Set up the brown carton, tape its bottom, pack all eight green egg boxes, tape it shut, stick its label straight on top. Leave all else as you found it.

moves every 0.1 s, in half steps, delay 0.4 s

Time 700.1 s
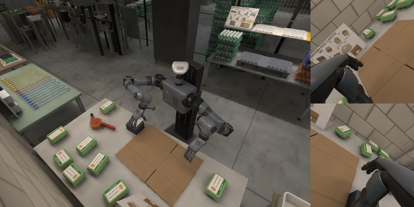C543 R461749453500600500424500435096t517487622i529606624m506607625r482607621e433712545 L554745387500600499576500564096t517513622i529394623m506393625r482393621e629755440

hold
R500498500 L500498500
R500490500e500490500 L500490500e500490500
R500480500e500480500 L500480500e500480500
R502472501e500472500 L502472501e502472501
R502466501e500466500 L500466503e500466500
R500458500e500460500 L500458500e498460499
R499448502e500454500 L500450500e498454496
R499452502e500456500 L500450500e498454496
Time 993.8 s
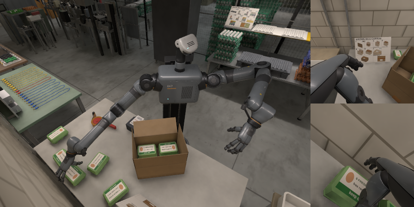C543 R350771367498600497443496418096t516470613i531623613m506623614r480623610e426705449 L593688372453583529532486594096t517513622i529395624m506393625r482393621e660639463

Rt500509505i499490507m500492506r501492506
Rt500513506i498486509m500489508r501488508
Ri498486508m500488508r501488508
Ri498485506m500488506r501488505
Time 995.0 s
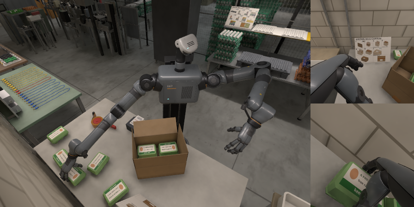C543 R350776367497600497443496418096t517484620i528596625m506598625r483597621e427705447 L593688372453583529532486594096t517513622i529395624m506393625r482393621e660639463

Rt500524504i499483502m500489500r500495501
Rt500528504i499485501m500489500r500494501
Rt500532504i499483500m500486499
hold
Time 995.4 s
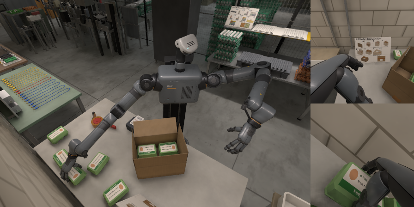C543 R350776367497600497443496418091t517489622i528599625m506595625r483593621e427705447 L593688372453583529532486594096t517513622i529395624m506393625r482393621e660639463

Rt501531504
hold
hold
hold
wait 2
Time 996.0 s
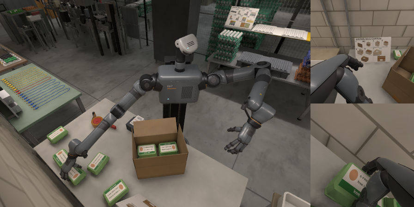C543 R350776367498600497443496418085t516491623i528592625m506592625r483591621e427705446 L593688372453583529532486594096t517513622i529395624m506393625r482393621e660639463

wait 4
R500478500
R500450497
R497420475496496499500
R498406456495490496500
R506396452495486496500
R516396462495486496500
R528398473495486496500
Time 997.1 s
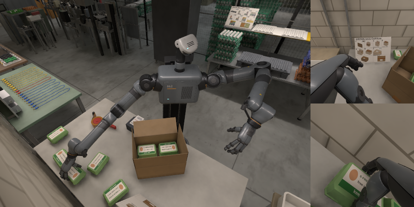C543 R350772367498600497443496418085t517491623i528592625m506592625r483591621e426706449 L592689372453583529532486594096t517513622i529395624m506393625r482393621e660639463

R538398483495484496500
R548402493496486495500
R555404497496486495500
R564412501498486496500
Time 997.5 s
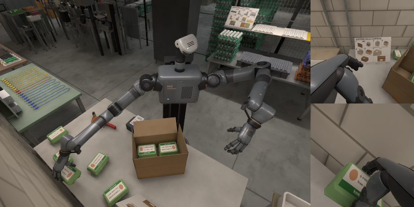C543 R351752357501600494450495413085t517491623i528592625m506592625r483591621e423700447 L592689372453583529532486594096t517513622i529395624m506393625r482393621e660639463

R572416502498486496500
R576422502498486496500
R582426504498486496500t501530504i499484500r500496500e493498525
R588434504500486497500
